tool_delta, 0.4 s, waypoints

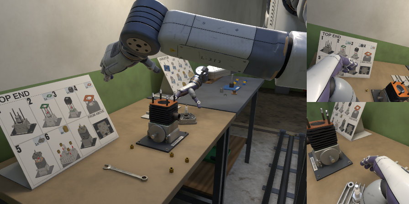R 161 390 1191, 1 78 -63, -99 -9 -12, 96, tips 15 -22 118, 21 115 119, 4 116 120, -12 117 116, -28 112 96. L -49 104 631, 30 57 76, 93 0 -36, 96, tips 15 12 123, 21 -106 124, 4 -106 125, -13 -107 122, -28 -104 102. Base. Camera 469, 0 29 96, 100 0 0

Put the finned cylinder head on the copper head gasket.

R467497543500500500500t500501500i500500500m500500500r500500500 L500500500t500500500i500500500m500500500r500500500l500500500 B500500500
